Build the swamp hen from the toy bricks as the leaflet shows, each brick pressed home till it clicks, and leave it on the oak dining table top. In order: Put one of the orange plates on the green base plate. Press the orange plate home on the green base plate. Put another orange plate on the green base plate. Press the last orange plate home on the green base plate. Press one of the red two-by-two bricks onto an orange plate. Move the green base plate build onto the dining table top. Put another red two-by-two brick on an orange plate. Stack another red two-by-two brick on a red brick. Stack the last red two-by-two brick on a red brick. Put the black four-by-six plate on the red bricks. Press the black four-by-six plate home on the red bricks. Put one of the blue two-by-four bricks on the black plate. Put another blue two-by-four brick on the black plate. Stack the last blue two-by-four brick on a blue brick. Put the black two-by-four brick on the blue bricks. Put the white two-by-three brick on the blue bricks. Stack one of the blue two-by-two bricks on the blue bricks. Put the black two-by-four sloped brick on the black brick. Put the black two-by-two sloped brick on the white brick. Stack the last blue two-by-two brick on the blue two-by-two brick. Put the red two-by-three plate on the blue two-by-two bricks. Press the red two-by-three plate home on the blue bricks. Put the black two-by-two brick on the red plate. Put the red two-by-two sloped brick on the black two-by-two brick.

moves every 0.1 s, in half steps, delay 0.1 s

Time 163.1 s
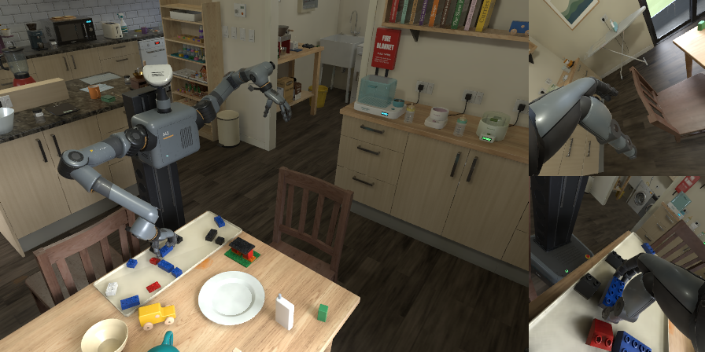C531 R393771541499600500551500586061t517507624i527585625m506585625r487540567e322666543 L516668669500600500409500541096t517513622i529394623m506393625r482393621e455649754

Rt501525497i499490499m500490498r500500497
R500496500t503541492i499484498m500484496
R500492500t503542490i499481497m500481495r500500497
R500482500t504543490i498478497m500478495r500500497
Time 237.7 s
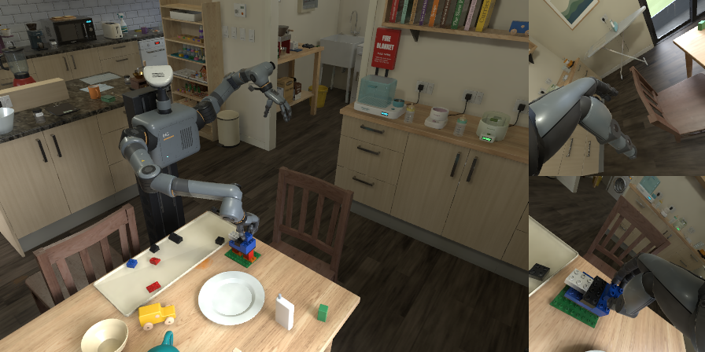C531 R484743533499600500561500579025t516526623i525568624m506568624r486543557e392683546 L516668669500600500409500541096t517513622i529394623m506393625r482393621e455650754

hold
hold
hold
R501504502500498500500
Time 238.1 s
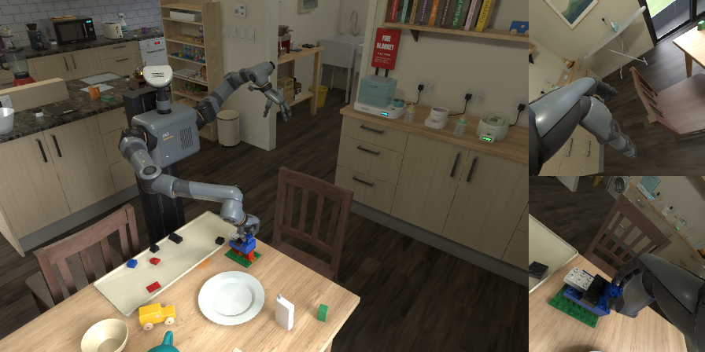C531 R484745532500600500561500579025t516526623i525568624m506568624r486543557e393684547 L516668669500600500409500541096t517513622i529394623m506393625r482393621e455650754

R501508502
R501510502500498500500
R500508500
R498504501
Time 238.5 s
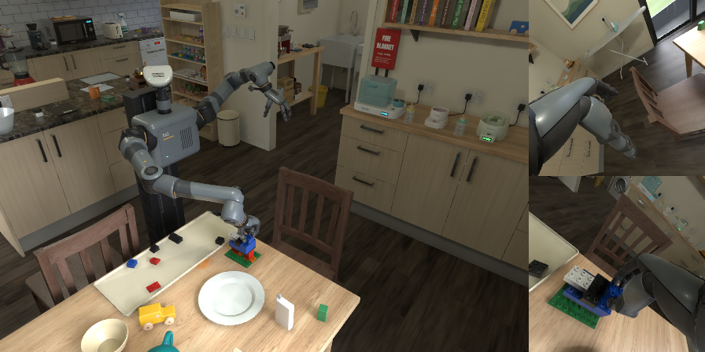C531 R485747533500600500560500580025t516526623i525568624m506568624r486543557e394685548 L516668669500600500409500541096t517513622i529394623m506393625r482393621e455650754

hold
hold
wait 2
R500502500500498500500t506536485
hold
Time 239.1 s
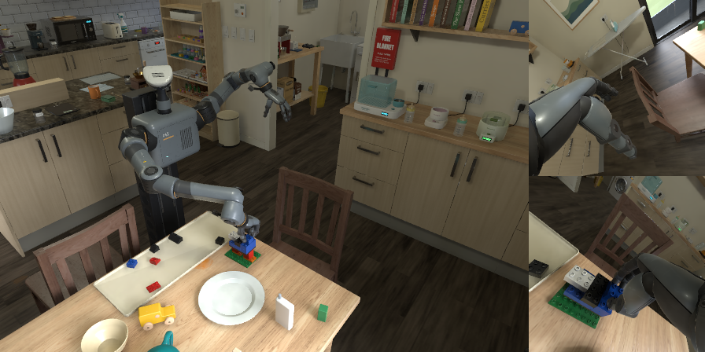C531 R484747533500600500560500580025t516526623i525568624m506568624r486543557e394685547 L516668669500600500409500541096t517513622i529394623m506393625r482393621e455650754

R500504500
R500510500
R500516500
R500522500
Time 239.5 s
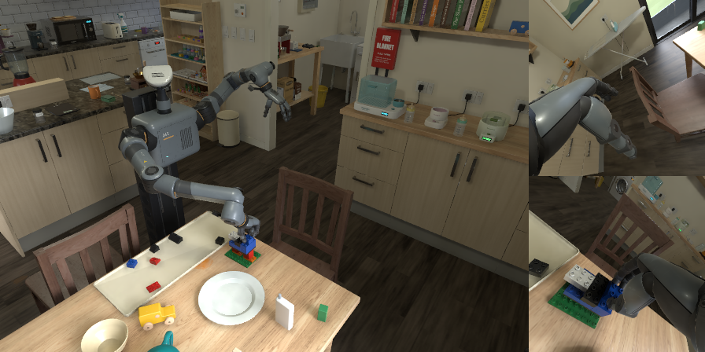C531 R485747533500600500559500580025t517526623i525568624m506568624r486543557e394685548 L516668669500600500409500541096t517513622i529394623m506393625r482393621e455650754

R500528500
R500528500
R500530500t504536485i499482494m500483493
hold
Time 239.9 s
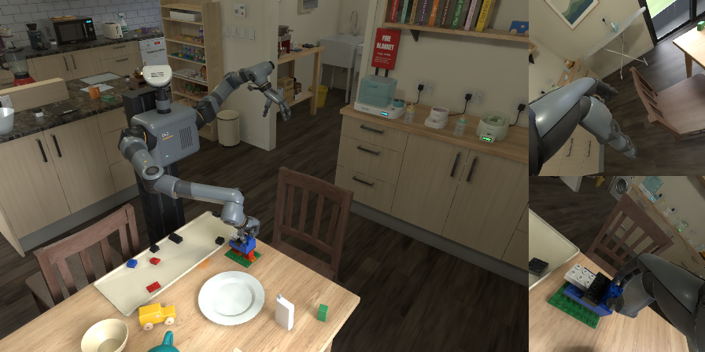C531 R485748533501600500560500580025t517526623i525567624m506567623r486543557e395686549 L515668670500600500409501541096t517513622i529394623m506393625r482393621e455650754

hold
R499514498t502520495i499491498m500491498
R499500498t501500500i500500501m500499500
R499500498t500499500i500501500m500501500
R500500500t500499500i500501500
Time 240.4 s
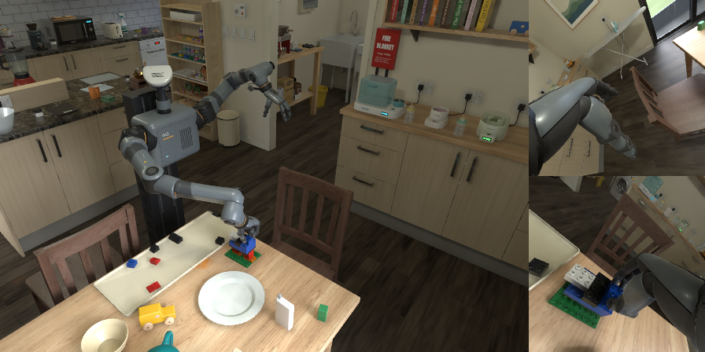C531 R485748533500600500559500580027t517525623i525568624m506568624r486543557e394686548 L516668669500600500409500541096t517513622i529394623m506393625r482393621e455650754

R498500501t500499499i500502499m500502499
R498496501t500498500i500502500m500502500
R500484500t500495500i500505500m500506500r500499504e495486497
R498466501i500505501r500498506e495478491
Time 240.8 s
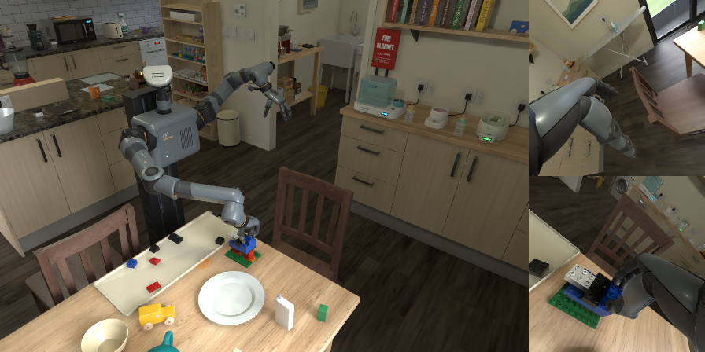C531 R484747533500600500559500580032t517522623i526570624m506570623r486543557e394685548 L516668669500600500409500541096t517513622i529394623m506393625r482393621e455650754

R487446503500498500500t500491500i501510500m500510500r500498507e475474482
R471440509500490500500t500488500i501514500m500513501r500499505e464472475
R443458519500470500500t500484500i502517500m500517501r500500504e457484473
R418482526500454500500t500487500r500500503e446496472
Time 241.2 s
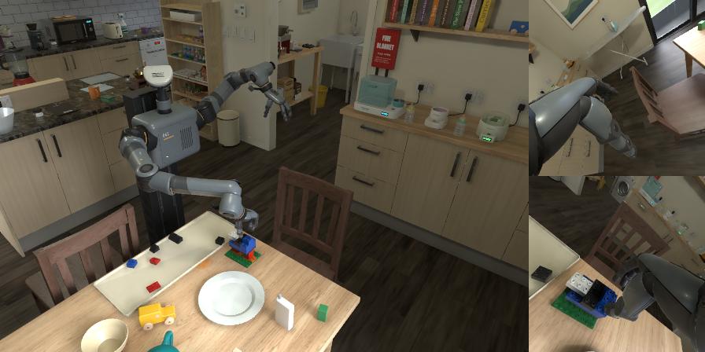C531 R482737534500600500557500582050t517514623i527580625m506580624r487540564e389680544 L516668669500600500409500541096t517513622i529394623m506393625r482393621e455650754

R405498529500446500500e440502474
R401504530501444502500e437504480
R399508532501448502500e438500481
R399514532501450502500e438500484
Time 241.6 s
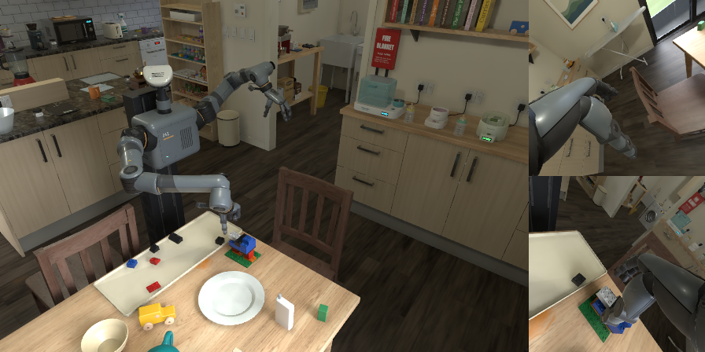C531 R460735541501600499518500598076t517501623i528593625m506593625r487540566e373679538 L516668669500600500409500541096t517513622i529394623m506393625r482393621e455650754

R402522532501446502500e444502489
R405530532501444502500e450504492
R406538531501446502500e454504494
R408544530501448502500
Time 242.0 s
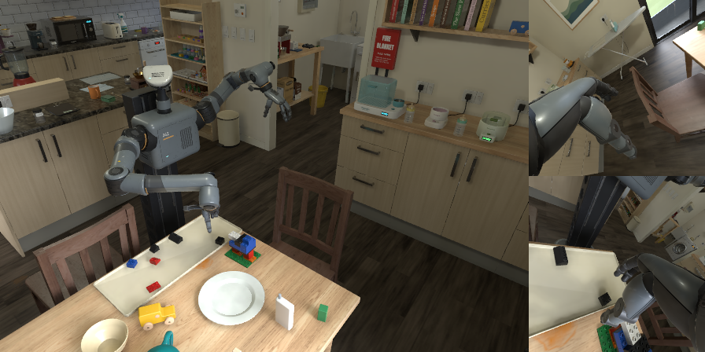C531 R442739547501600500484500599076t517501623i528593625m506593625r487540566e363680536 L516668669500600500409500541096t517513622i529394623m506393625r482393621e455650754

R409546528501450502500
R411546530500452503500
R411548530500452503500
R412546529500452500500
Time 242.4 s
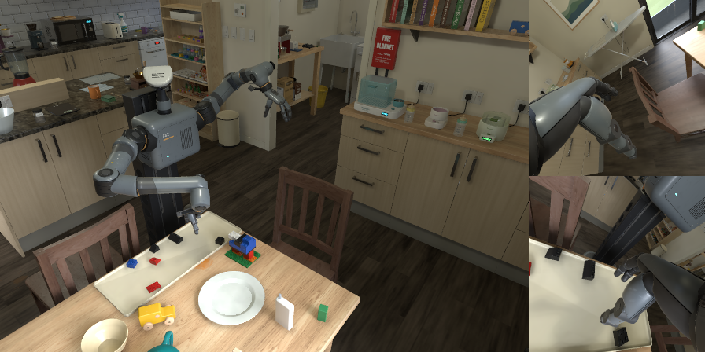C531 R422749554500600500449500586076t517501623i528593625m506593625r487540566e353681536 L516668669500600500409500541096t517513622i529394623m506393625r482393621e455650754

R421542527500456500500
R430536525501462502500e470498504
R447526518501472502500e478492502
R466518510500482500500e486494502
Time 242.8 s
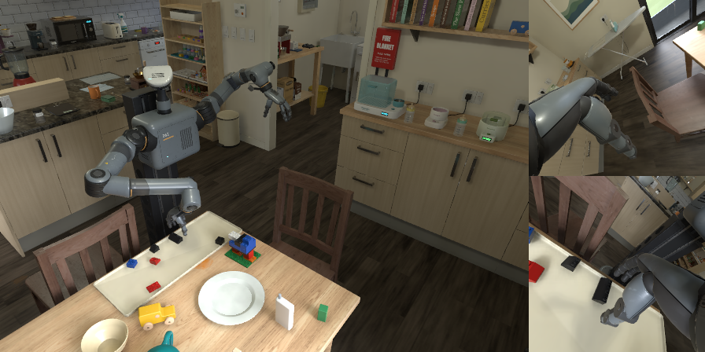C531 R404758560500600500423500564076t517501623i528593625m506593625r487540566e344681536 L516668669500600500409500541096t517513622i529394623m506393625r482393621e455650754

R484510506500490500500e491504502
Re498504501
hold
hold
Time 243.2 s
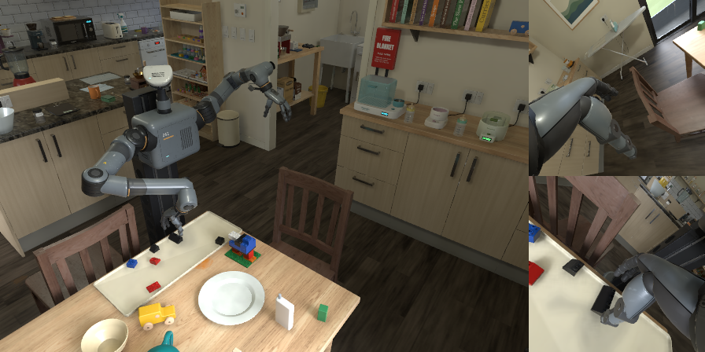C531 R400760561501600500418500557076t517501623i528593625m506593625r487540566e342681537 L516668669500600500409500541096t517513622i529394623m506393625r482393621e455649754

R503514495
R505530491498500501500
R502532493
R502524496
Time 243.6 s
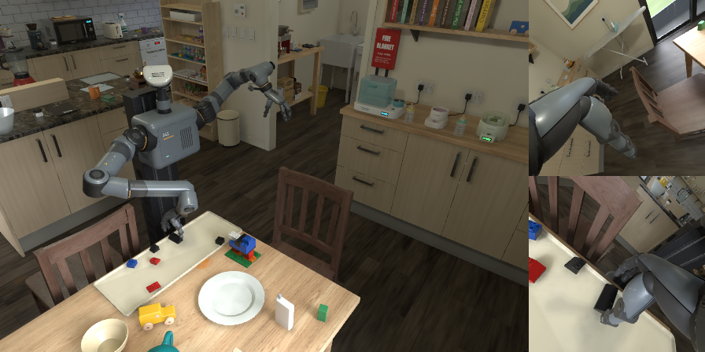C531 R400764560500600500418500557076t517501623i528593625m506593625r487540566e343683537 L516668669500600500409500541096t517513622i529394623m506393625r482393621e455650754

R500518500
R500514500
R500510500
R502506499
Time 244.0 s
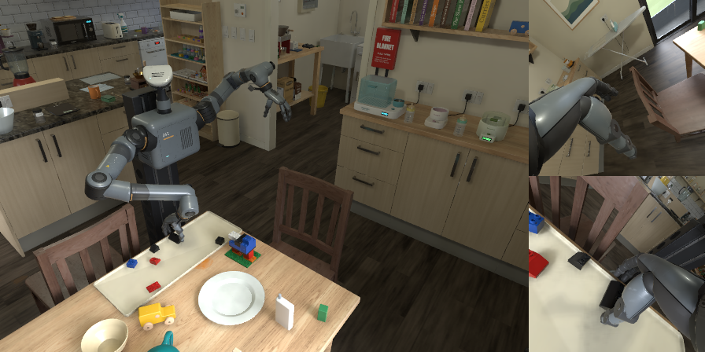C531 R400768560500600500418500557076t517501623i528593625m506593625r487540566e344685537 L516668669500600500409500541096t517513622i529394623m506393625r482393621e455650754

R509502495
R515500490
R520502486
R519506489
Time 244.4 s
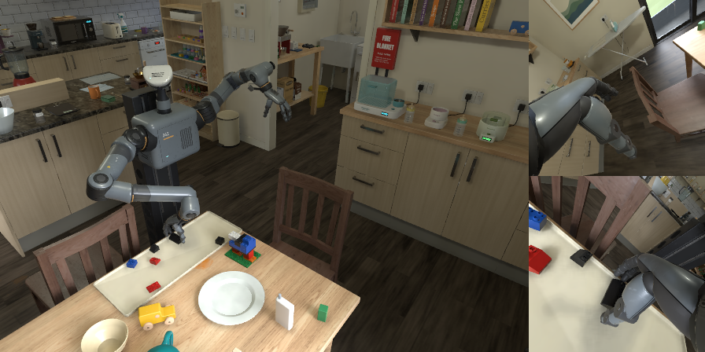C531 R402769559500600500418500557076t517501623i528593625m506593625r487540566e345686537 L516668669500600500409500541096t517513622i529394623m506393625r482393621e455650754

R516510497
R511510507t500505500i500498500m500497500
R505508506t500507500i500495500m500495500
R501508504
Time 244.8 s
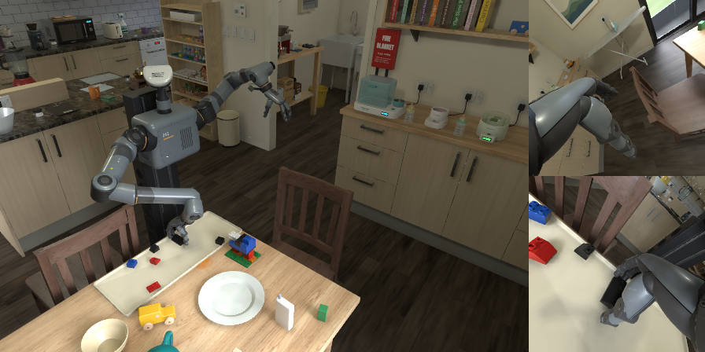C531 R406771558500600500418500557075t517501623i528592625m506592625r487540566e349689537 L516668669500600500409500541096t517513622i529394623m506393625r482393621e455650754

Rt500506500i500495500m500495500
Rt500505500i500495500m500495500
Rt500505500i500495500m500495500
Rt500500501i500501500m500495500
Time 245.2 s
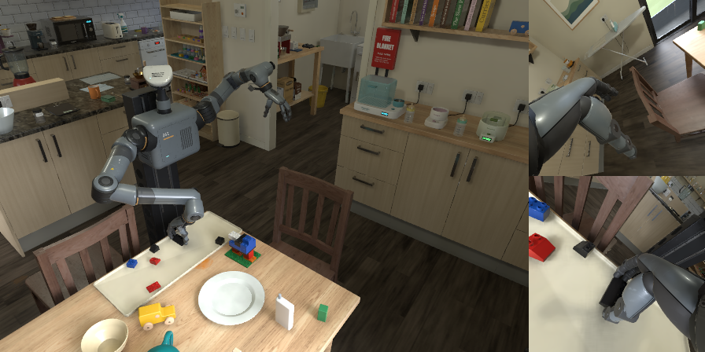C531 R406772559500600500418500557062t517508623i527587625m506586625r487540566e349689537 L516668669500600500409500541096t517513622i529394623m506393625r482393621e455650754

Rt501509500i500497500m500497499
Rt502525497i499489500m500490498r500500498
R500496500t503540491i499481498m500484496r500500497
R500492500t503541490i498479498m500480496
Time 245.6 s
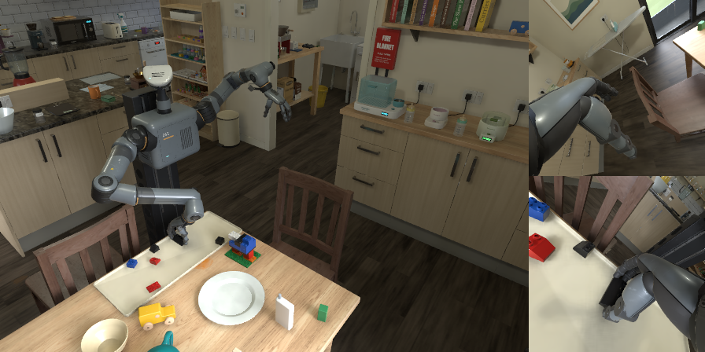C531 R406772559500600500418500557059t517510624i527586625m506585625r487540566e349689537 L516668669500600500409500541096t517513622i529394623m506393625r482393621e455650754

R500482500t504541489i498477497m500478495r500500497
R500472500r500500497
R499464498t505541489
R499462498r500500497
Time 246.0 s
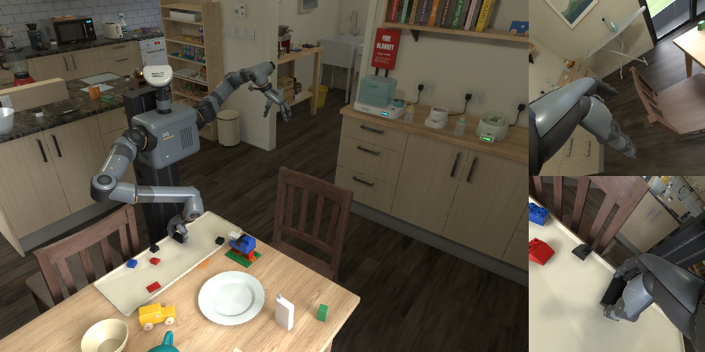C531 R406768559500600500418500557057t516512624i527586625m506585625r487541562e348687537 L516668669500600500409500541096t517513622i529394623m506393625r482393621e455650754

R500476500
R500492500
Rr500501498
hold
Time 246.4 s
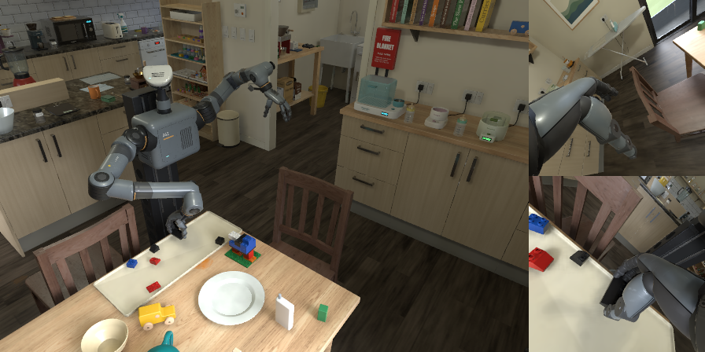C531 R406763558500600500418500557057t516511624i527586625m506585625r487541559e347685536 L516668669500600500409500541096t517513622i529394623m506393625r482393621e455650754

R502498499500502500500
R513490497500510500500r500501498
R529480491500518500500
R551466486500530500500e526490497
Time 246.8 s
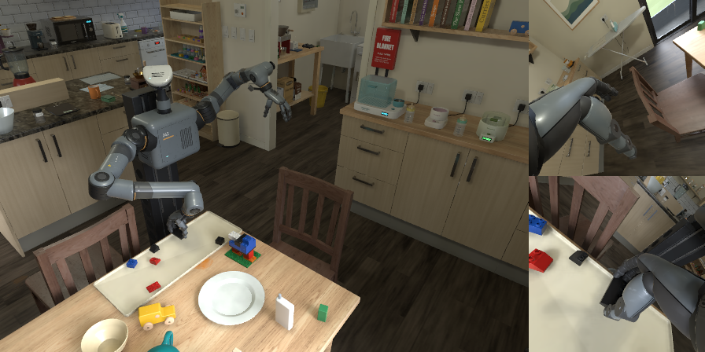C531 R408761558500600500421500561057t516511624i527586625m506585625r487542557e347685536 L516668669500600500409500541096t517513622i529394623m506393625r482393621e455650754

R567454481500542500500e533484496
R577446477500548500500
R583442478500552500500
R586444475500554500500
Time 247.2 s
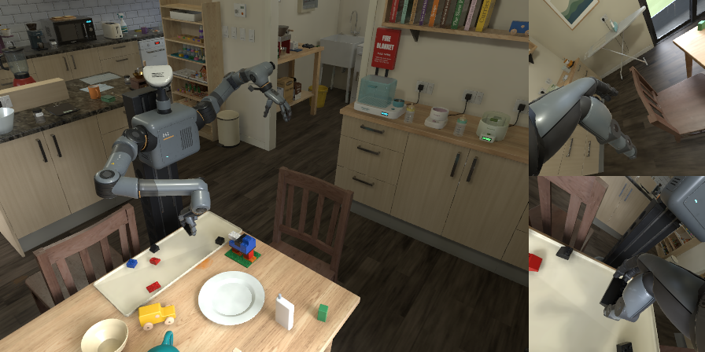C531 R423751553499600500444500583057t516511624i527586625m506585625r486542556e354682536 L516668669500600500409500541096t517513622i529394623m506393625r482393621e455650754

R589448476502554499500
R593456475500556497500
R595466473499560498500
R596476472500562500500e548494507
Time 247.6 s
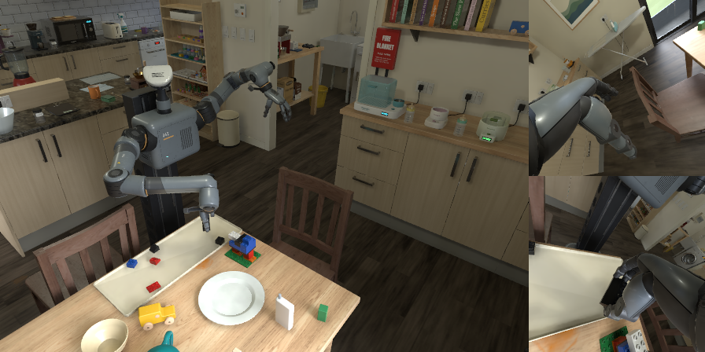C531 R442741548499600500483500599057t516511624i527586625m506585625r486542556e364681536 L516668669500600500409500541096t517513622i529394623m506393625r482393621e455650754

R601486471500562500500t506541489r500501500e553494511
R602494470499562498500
R601498471499562498500
R586502475499558498500
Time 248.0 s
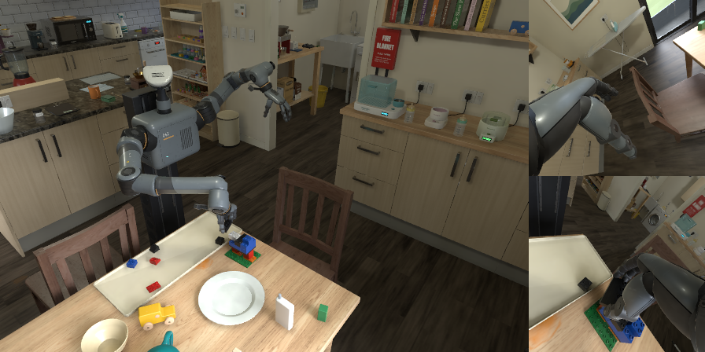C531 R464738541498600501530500595057t517511624i527586625m506584625r486543556e375681539 L516668669500600500409500541096t517513622i529394623m506393625r482393621e455650754

R570506481497550497500
R544516487497530497500
R522522492
R507518496
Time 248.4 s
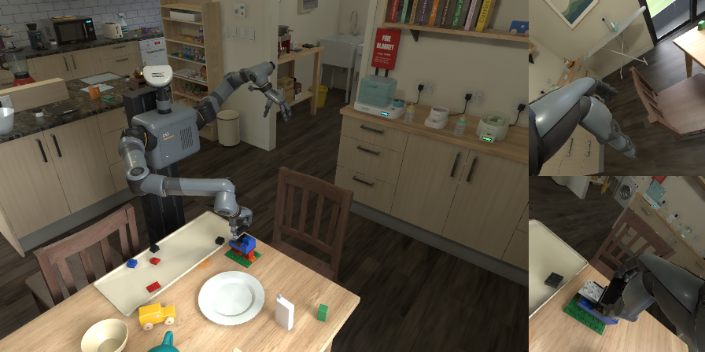C531 R477740538499600501557500582057t517511624i527586625m506584625r486543556e383682541 L516668669500600500409500541096t517513622i529394623m506393625r482393621e455650754

R502508499
hold
hold
hold
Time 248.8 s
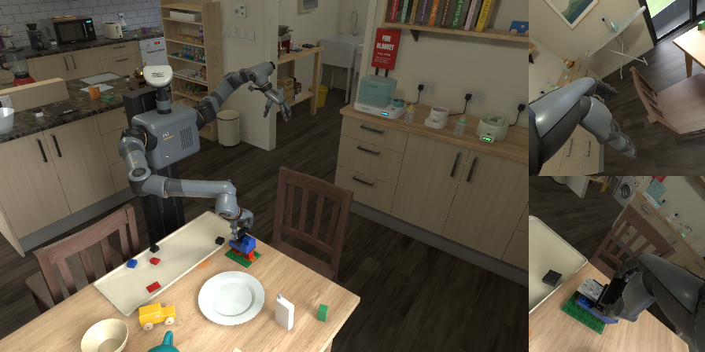C531 R478741537500600500556500583057t517511624i527586625m506584625r486543556e384683542 L516668669500600500409500541096t517513622i529394623m506393625r482393621e455650754

hold
R500502500500498500500
R500506500500496500500
R500516500
R500524500
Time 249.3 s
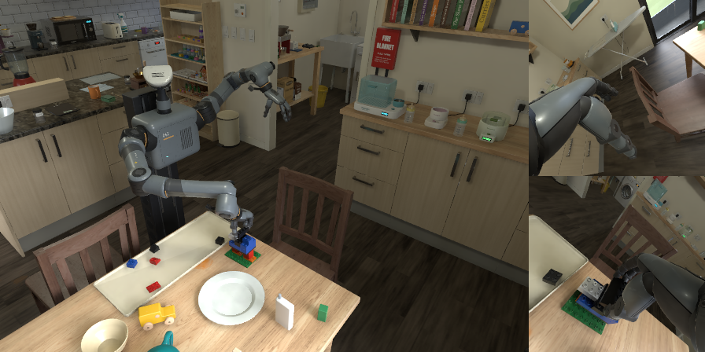C531 R478742537500600500555500583057t517511624i527586625m506584625r486543556e384684542 L516668669500600500409500541096t517513622i529394623m506393625r482393621e455650754

R502524499
R503518497e508500504
R502510499
R502506499
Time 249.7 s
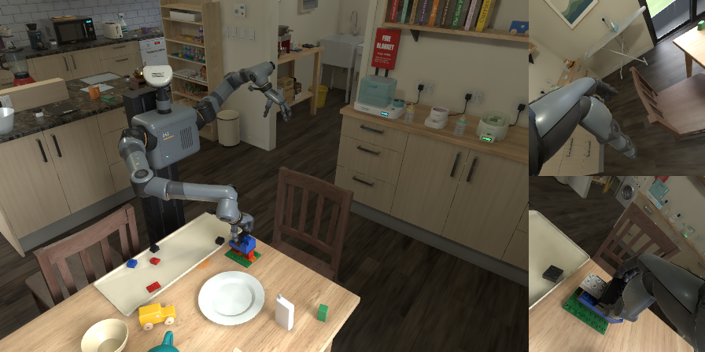C531 R478747537500600500555500584057t517511624i527586625m506584625r486543556e386685543 L516668669500600500409500541096t517513622i529394623m506393625r482393621e455650754

R500508500
R500508500
hold
hold
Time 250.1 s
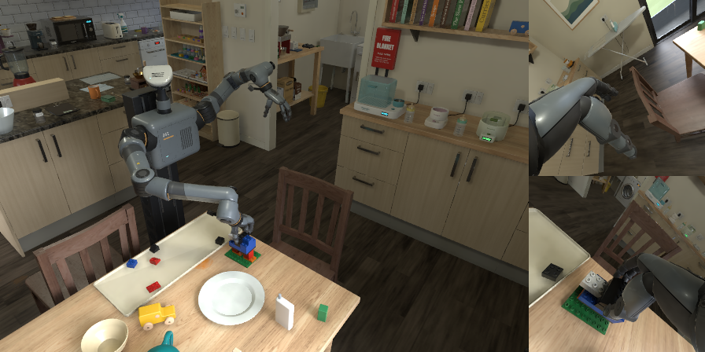C531 R478748537500600500555500584057t517511624i527586625m506584625r486543556e386686543 L516668669500600500409500541096t517513622i529394623m506393625r482393621e455650754

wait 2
R501502502
hold
R501504502
R500506500
R500514500t504540489i498478497m500480495
R500522500
R503530497
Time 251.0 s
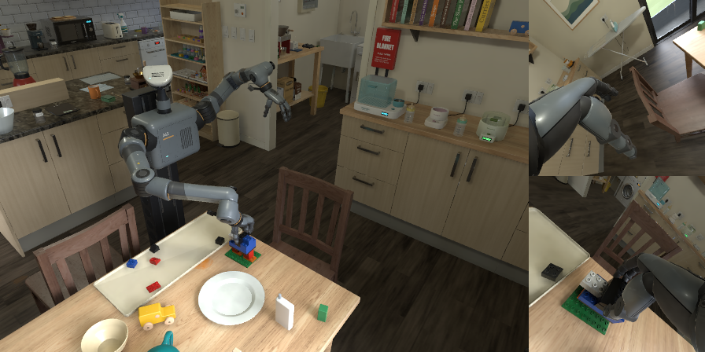C531 R478748537500600500555500584057t517511624i527585625m506584624r486543556e386686544 L516668669500600500409500541096t517513622i529394623m506393625r482393621e455650754

R506536495
R506536495
R503538495
R503538495
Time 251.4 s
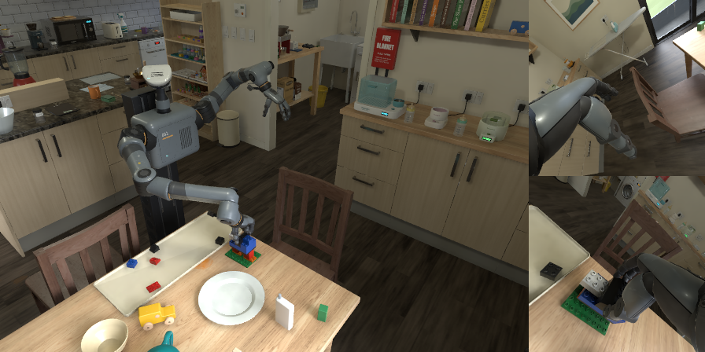C531 R479750537500600500555500584057t517510623i527585624m506583624r486543556e388687545 L515668670501600499409501541096t517513622i529394623m506393625r482393621e455650754

hold
R501538494
R497538497
hold
hold
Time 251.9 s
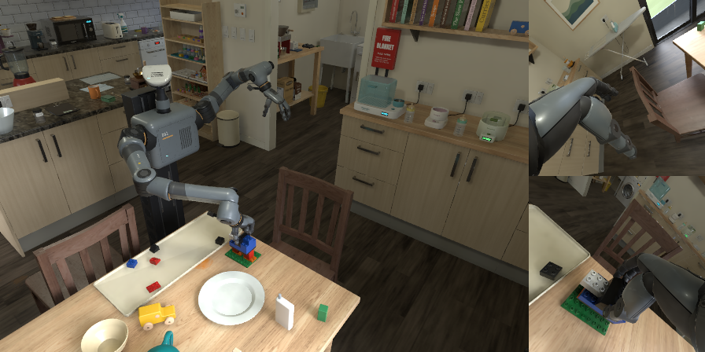C531 R479750538501600499555500584057t517510623i527584624m506583624r486543556e388687545 L515668670501600499409501541096t517513622i529394623m506393625r482393621e455650754

R499534498
R499530498
hold
R499530498
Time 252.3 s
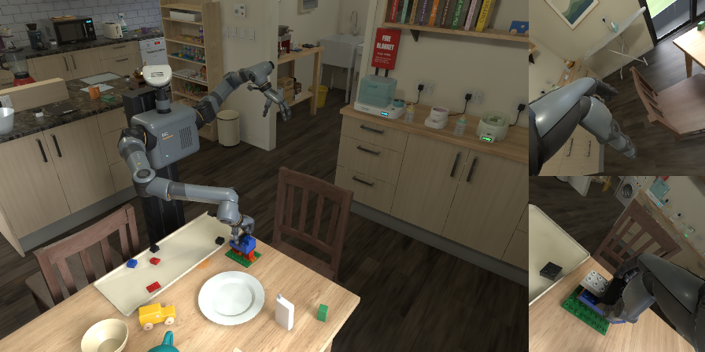C531 R479750538501600500555500584057t517510623i527584624m506583624r486543556e387687544 L515668670500600500409501541096t517513622i529394623m506393625r482393621e455650754

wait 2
R499514498t501522498i499490500m500490499
R499502498t501500500i500499500m500499500
R499500498t500499500i500501500m500501500
Rt500499500i500501500m500501500
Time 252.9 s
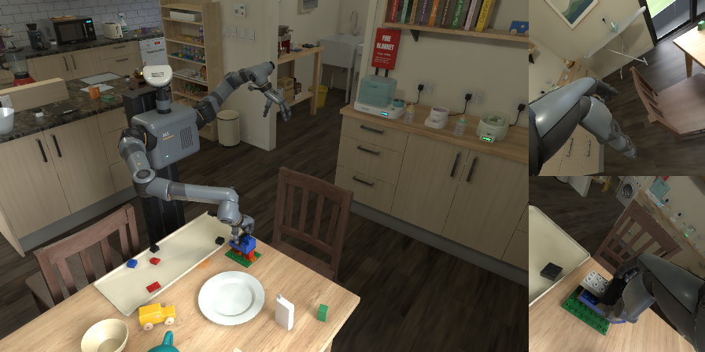C531 R479749538500600500555500584059t517509623i527585624m506583624r486543556e387687544 L516668669500600500409500541096t517513622i529394623m506393625r482393621e455650754

Rt500499500i500502500m500502500
Rt500498500i500502500m500502500
R499502498t500492500i501508500m500508500r500498504
R500498500t500495500i501506500r500497506
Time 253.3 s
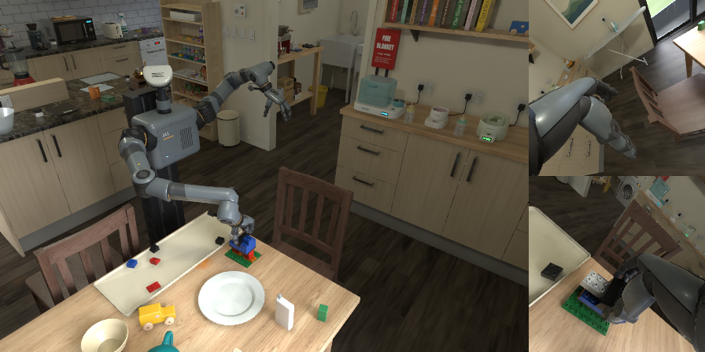C531 R478749537500600500555500584064t517506623i527587624m506586624r486543556e386687544 L516668669500600500409500541096t517513622i529394623m506393625r482393621e455650754

R500482500t500497500i500503500m500504500r500498507
R497462500t500506500i500495500m500496500r500499507
R483444501500494500500t500511500i499490500m500489500e486468486
R464440504500486500500t500514500i499487500m500488500e469470481
